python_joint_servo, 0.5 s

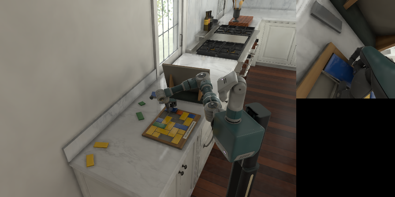R joints 78 111 -95 102 -110 106 -60, 160 -607 21, -18 21 -96, -71 -71 -3, 26, tips 17 19 107, 16 75 108, 6 45 63, -10 43 56, -22 42 51. Torso joints 712. Base. Camera 660 753 1110, -19 -81 -55, -96 27 -6
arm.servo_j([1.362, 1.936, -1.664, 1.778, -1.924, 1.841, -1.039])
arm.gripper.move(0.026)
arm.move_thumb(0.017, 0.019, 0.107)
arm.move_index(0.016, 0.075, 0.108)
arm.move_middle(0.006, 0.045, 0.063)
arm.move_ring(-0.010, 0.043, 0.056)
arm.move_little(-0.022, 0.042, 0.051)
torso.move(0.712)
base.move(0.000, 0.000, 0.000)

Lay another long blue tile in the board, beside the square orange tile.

arm.servo_j([1.304, 1.922, -1.645, 1.761, -1.908, 1.805, -1.030])
arm.gripper.move(0.011)
arm.move_thumb(0.017, 0.034, 0.103)
arm.move_index(0.018, 0.060, 0.102)
arm.move_middle(0.007, 0.045, 0.063)
arm.move_ring(-0.010, 0.042, 0.056)
arm.move_little(-0.022, 0.041, 0.051)
